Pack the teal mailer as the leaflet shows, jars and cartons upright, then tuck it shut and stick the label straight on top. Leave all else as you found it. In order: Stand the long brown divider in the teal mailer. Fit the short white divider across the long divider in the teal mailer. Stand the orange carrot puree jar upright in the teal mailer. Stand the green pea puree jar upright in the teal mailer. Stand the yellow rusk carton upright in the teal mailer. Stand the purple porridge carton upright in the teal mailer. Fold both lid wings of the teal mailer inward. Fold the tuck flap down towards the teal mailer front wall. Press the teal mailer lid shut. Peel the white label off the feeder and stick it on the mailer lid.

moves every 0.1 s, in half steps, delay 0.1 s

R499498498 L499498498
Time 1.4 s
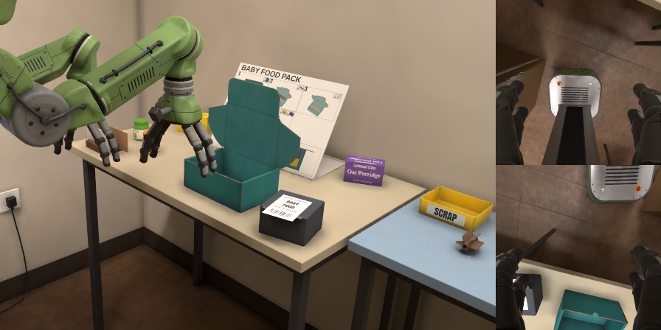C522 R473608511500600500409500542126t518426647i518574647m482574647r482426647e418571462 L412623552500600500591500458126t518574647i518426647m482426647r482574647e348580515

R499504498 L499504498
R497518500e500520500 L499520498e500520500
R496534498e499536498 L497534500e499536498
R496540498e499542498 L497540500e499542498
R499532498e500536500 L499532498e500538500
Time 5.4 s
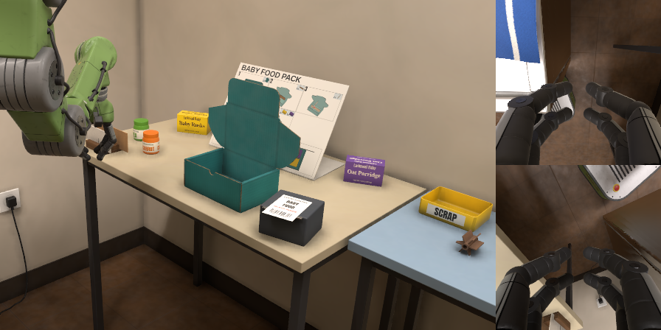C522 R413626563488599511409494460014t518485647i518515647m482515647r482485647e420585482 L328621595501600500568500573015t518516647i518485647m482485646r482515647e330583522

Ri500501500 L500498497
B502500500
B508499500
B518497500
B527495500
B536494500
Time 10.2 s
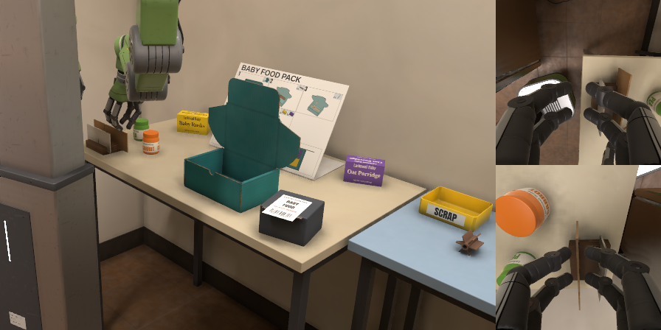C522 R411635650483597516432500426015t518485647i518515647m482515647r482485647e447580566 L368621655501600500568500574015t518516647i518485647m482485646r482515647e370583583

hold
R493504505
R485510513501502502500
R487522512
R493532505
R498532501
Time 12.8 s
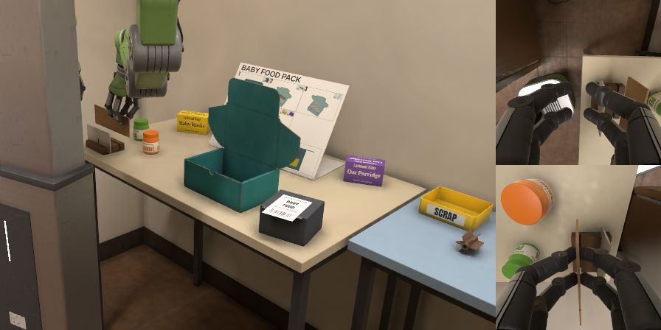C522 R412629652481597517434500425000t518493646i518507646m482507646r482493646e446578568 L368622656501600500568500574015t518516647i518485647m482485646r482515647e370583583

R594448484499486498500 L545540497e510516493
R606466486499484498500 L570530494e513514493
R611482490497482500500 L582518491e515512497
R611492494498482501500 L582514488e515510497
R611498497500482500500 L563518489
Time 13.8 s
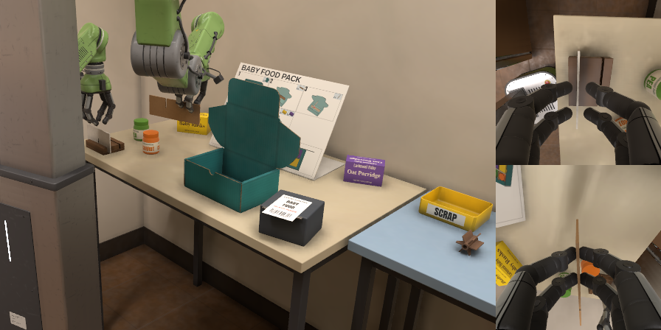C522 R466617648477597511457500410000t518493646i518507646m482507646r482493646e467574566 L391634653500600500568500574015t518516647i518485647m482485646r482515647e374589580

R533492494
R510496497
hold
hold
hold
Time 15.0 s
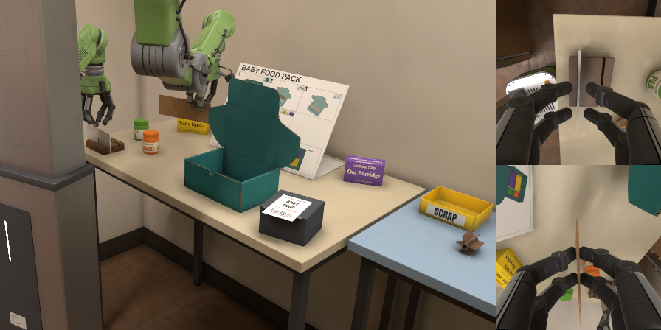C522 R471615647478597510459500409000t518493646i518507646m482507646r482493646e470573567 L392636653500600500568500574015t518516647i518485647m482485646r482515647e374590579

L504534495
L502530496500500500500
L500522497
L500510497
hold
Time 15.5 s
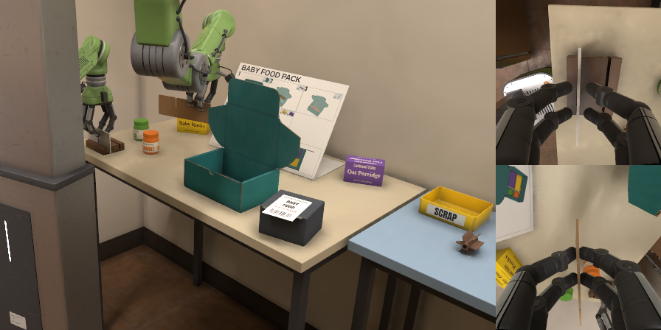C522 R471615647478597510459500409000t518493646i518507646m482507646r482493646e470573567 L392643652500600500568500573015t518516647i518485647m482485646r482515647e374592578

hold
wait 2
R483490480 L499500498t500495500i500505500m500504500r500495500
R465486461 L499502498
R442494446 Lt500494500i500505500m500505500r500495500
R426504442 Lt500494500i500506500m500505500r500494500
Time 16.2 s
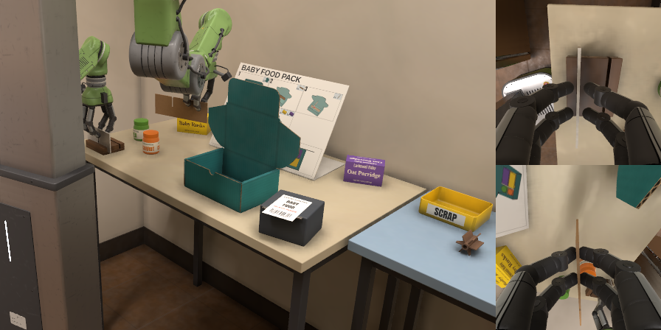C522 R466614642478597510458500409000t518493646i518507646m482507646r482493646e466575560 L392644653500600500568500574007t518512647i518488647m482488646r482512647e374592578

R426502465 Lt500495500i500505500m500505500r500495500
R437494491m500488495 Lt500495500i500506500m500505500r500494500
R462494502 Lt500499499i500502499m500501500r500498499
Lt500495498i500507497m500506498r500494497
Lt500492496i500512494m500511495r500489494
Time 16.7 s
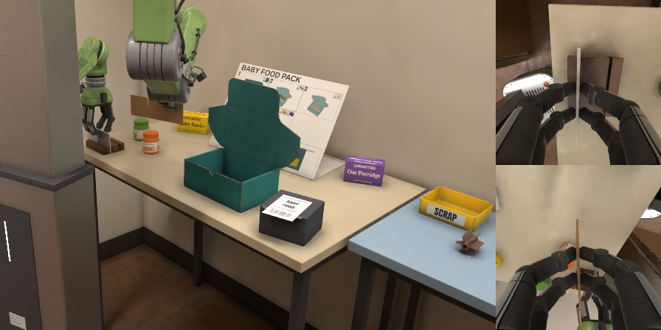C522 R451614636478597510458500409000t518493646i518507646m482507646r482493646e462577557 L392643652500600500568500574000t518508647i518492648m482491647r482508647e374592578

R502498496501500502500 L500496497t500490495i500515493m500514493r500486493
L500480497
L501462502500498500500m500512494
L504452522500484500500
L507450544500466500500
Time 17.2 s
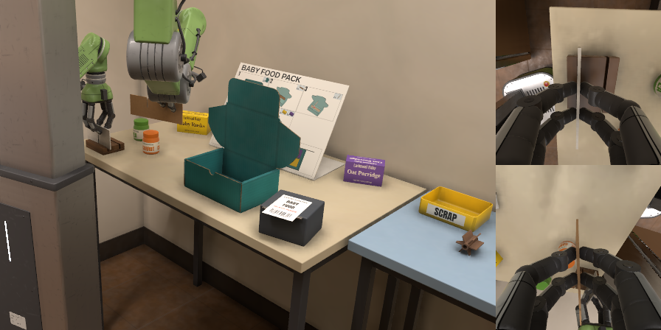C522 R451614636477597510458500409000t518493646i518507646m482507646r482493646e462577556 L392640653500600500567500574000t518507646i518493647m482493646r482507646e374591579

L510450562500448500500
L506454567500434500500
L486460549500428500500
L464466528500426500500
L460470526500426500500
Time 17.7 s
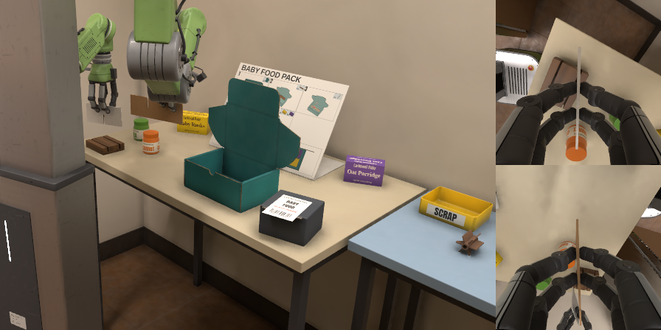C522 R451614637477597510458500409000t518493646i518507646m482507646r482493646e462577556 L391627668500600500517500599000t518507646i518493647m482493646r482507646e377585596

L470474537500428500500
L486480549500428500500
L503482562501426502500
L512482568501426502500
L516480570501428502500
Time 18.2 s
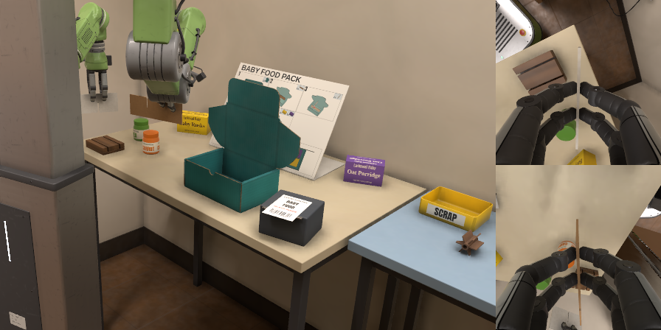C522 R451614636478597511458500409000t518493646i518507646m482507646r482493646e462577556 L386622679500600499456500590000t518507646i518493647m482493646r482507646e377582607

L515478573501430502500
L517478572502434499500
L514480561502448499500
L511484549503466500500
L507490527503482500500
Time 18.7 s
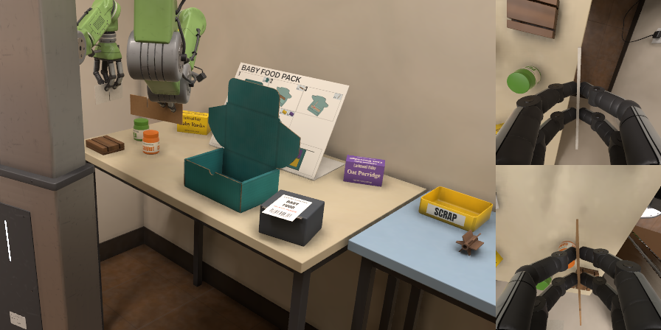C522 R451614636478597510458500409000t518493646i518507646m482507646r482493646e462577556 L391617700500600499411500546000t518507646i518493647m482493646r482507646e380569627

R500498497
hold
hold
hold
hold
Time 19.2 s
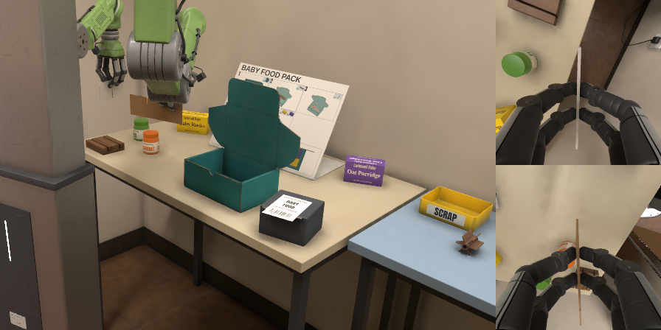C522 R451614636477597510458500409000t518493646i518507646m482507646r482493646e462577556 L392616703500600500409500541000t518507646i518493647m482493646r482507646e380569628

hold
hold
B497500496
L499496496 B488500483
B476501466
B466502451
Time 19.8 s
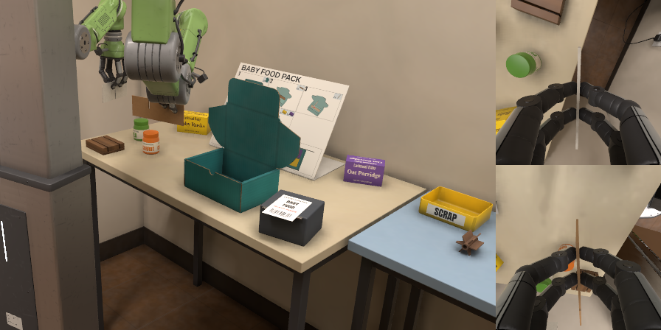C522 R455614631478597511454499411000t518493646i518507646m482507646r482493646e461577549 L398617700500600499411500546000t518507646i518493647m482493646r482507646e383569625

B458503440
B455503436
B456503437
Lm500513494r500488495 B462502445
B470502457
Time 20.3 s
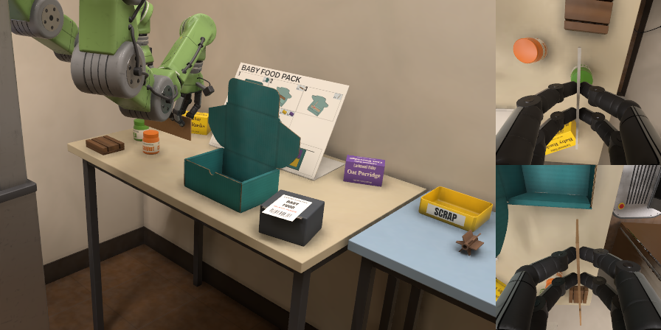C522 R464613596481597517435501424000t518493646i518507646m482507646r482493646e453577517 L425615676500600500424499565000t518507646i518493647m482493646r482507646e394569608

B482501473
hold
hold
hold
hold
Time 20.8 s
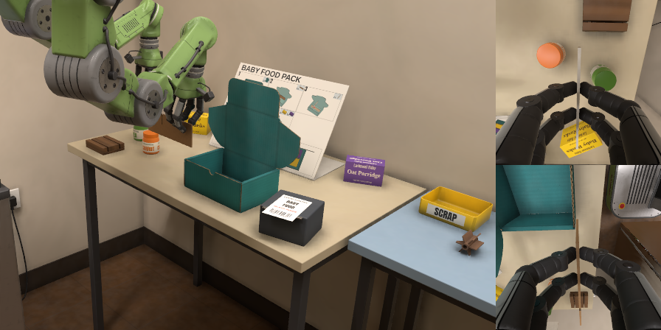C522 R466614591482597517432500427000t518493646i518507646m482507646r482493646e451577511 L430617673499600500427500568000t518507646i518493647m482493646r482507646e396568605

hold
hold
hold
hold
hold
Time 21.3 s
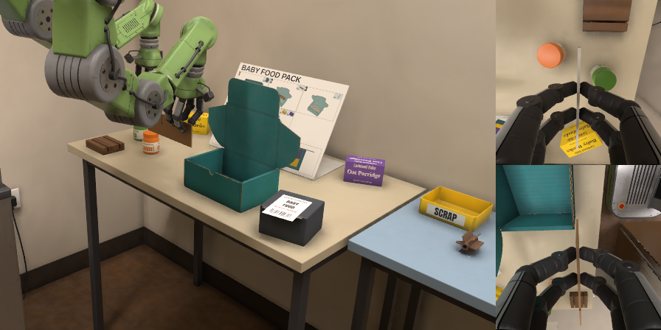C522 R465613590482597517432500427000t518493646i518507646m482507646r482493646e450577511 L430616672500600500427500568000t518507646i518493647m482493646r482507646e396569605

R507476497 L515498476
R517456490 L526496450
R543474467 L537498425
R571506450 L546500410
R587528444 L549506402
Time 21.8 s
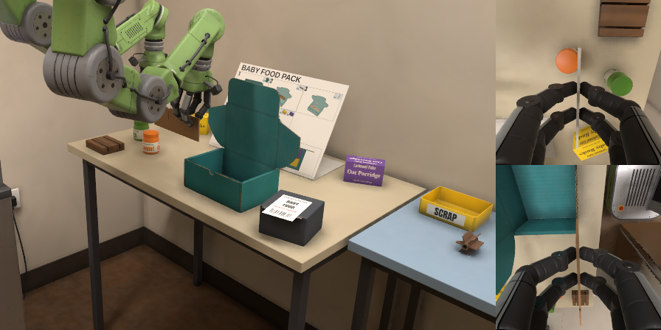C522 R474609585482597517432500427000t518493646i518507646m482507646r482493646e453575509 L437616658500600500427500568000t518507646i518493647m482493646r482507646e397575596

R592534451 L549512402
R599528463 L550514403
R604516476 L549514405
R600510488 L548512404
R590512496 L548508404
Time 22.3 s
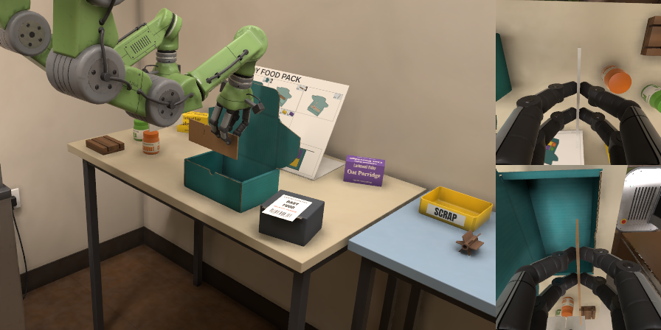C522 R501616576481597517432500427000t518493646i518507646m482507646r482493646e463574509 L451620632499600501427499568000t518507646i518493647m482493646r482507646e399582581

R561522497 L550500403
R531532498 L552494404
R508524499 L550488410
R500506500 L547484421
R497498500 L537490438
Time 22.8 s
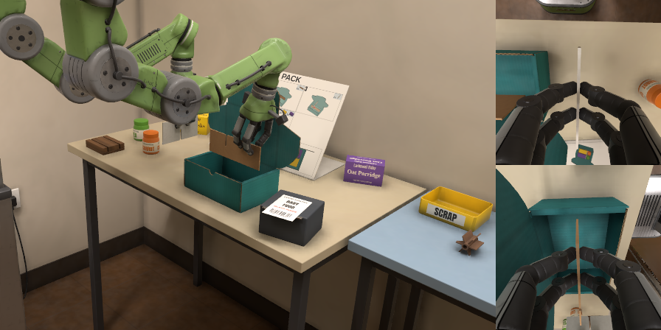C522 R510621576482597517432500427000t518493646i518507646m482507646r482493646e468574511 L465618608499600501427499568000t518507646i518493647m482493646r482507646e403583571

L526496457
Ri500487493m500489495 L512498477
hold
hold
hold
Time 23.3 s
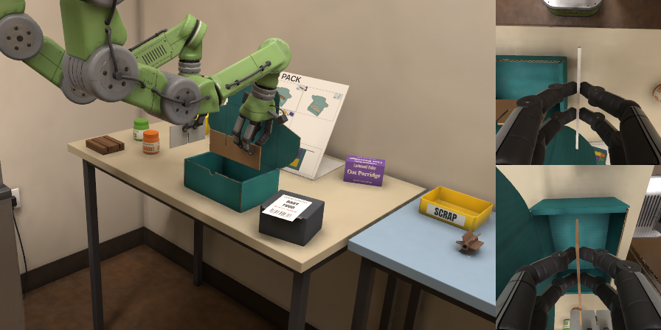C522 R510622576482597517432500427000t518493646i518507646m482507646r482493646e468574511 L468618602499600500427499568000t518507646i518493647m482493646r482507646e405583569

hold
hold
hold
L497498500
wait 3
R494516501
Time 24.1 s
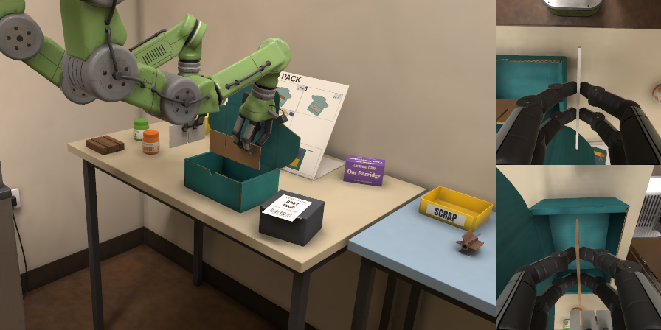C522 R510621576482597517432500427000t518493646i518507646m482507646r482493646e468574511 L468618602499600500427500568000t518507646i518493647m482493646r482507646e405583569

R492534504
R492552504
R493560503
R496562499
R498558499 L501498498
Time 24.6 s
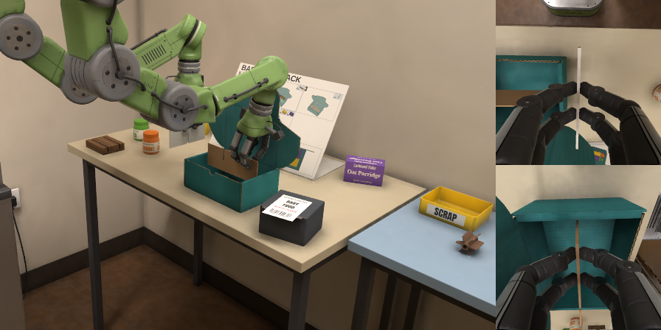C522 R509634577482597517432500427000t518493646i518507646m482507646r482493646e467578511 L468618602499600500427500568000t518507646i518493647m482493646r482507646e405583569

R498548499 L515500489
R498534499 L536502477
R498522499 L555502468
R498514499 L566502464
L567502465
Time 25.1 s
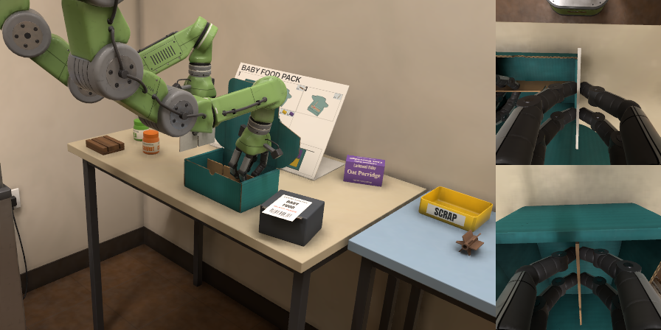C522 R509645577482597517432500427000t518493646i518507646m482507646r482493646e467581511 L480619596499600500427499568000t518507646i518493647m482493646r482507646e413581568

L561504470
L548506478500498497500
L534506487
L515502496t500492496i500515492
hold
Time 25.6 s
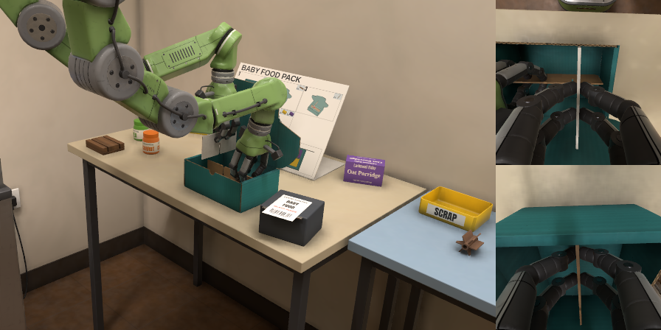C522 R509645577482597517432500427000t518493646i518507646m482507646r482493646e467581511 L492621591499600500426500568000t518507646i518493647m482493646r482507646e420576567

hold
hold
hold
L504506498
L512512497i500513493
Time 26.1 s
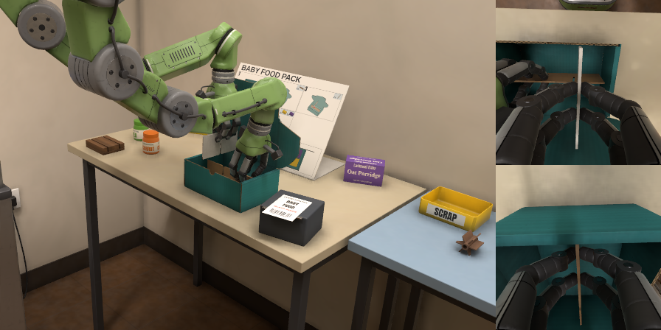C522 R509645577482597517432500427000t518493646i518507646m482507646r482493646e467581511 L492621591500600500426500568000t518507646i518493646m482493646r482507647e421576567

R498500499 L512518497
L507522497
L503522500
L498520499
L496518499
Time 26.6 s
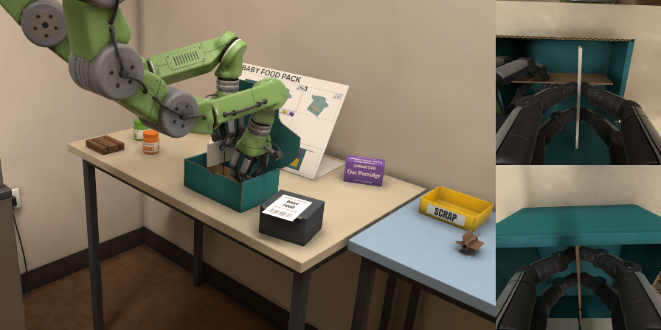C522 R509645577482597517432500427000t518493646i518507646m482507646r482493646e467581511 L495627591500600500426500568000t518507646i518493646m482493646r482507647e422575567

L496518499
Ri500488494r500513493 L496520499
L497522500
L498524499
L498524499
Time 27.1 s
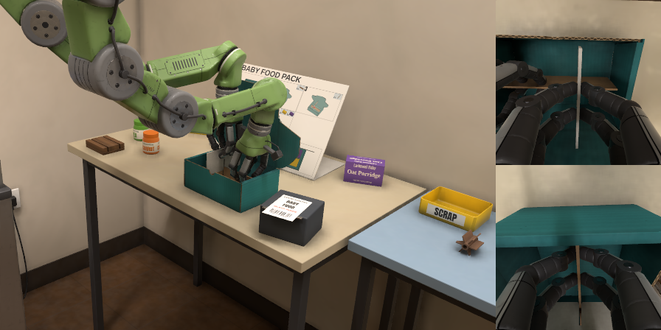C522 R509645577482597517432500427000t518493646i518507646m482508646r482493646e467581511 L495633591500600500426500568000t518507646i518493646m482493646r482507647e422576567

L496524499
L497520500
L497520500
L497524500
L496526499
